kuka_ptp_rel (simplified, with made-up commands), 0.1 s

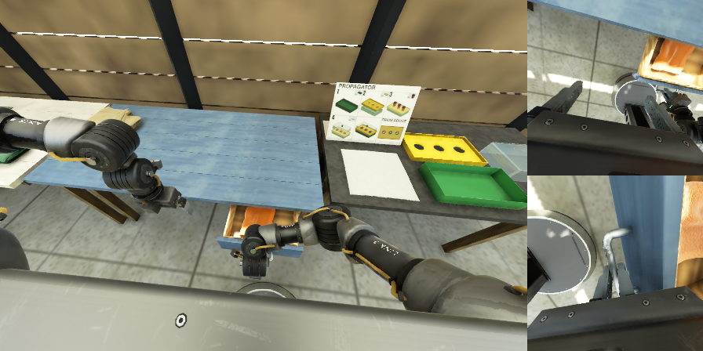R joints 46 -9 -111 82 -73 -57 95, 300 42 708, 28 -1 -96, 96 -2 28, 12. L joints 103 54 -118 141 -72 -14 -8, 363 327 993, 9 -1 -100, -4 -100 0, 110. Torso joints 822. Base. Head 5 52. Camera 123 7 1511, 61 5 -79, 9 -100 0

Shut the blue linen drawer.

R: PTP_REL {A1 0.49, A2 0.07, A3 -0.38, A4 -0.50, A5 1.22, A6 -0.28, A7 -1.18}
R: GRIP(0.0)
L: PTP_REL {A1 -0.03, A2 -0.01, A3 0.01, A4 -0.09, A5 0.02, A6 0.03, A7 -0.08}
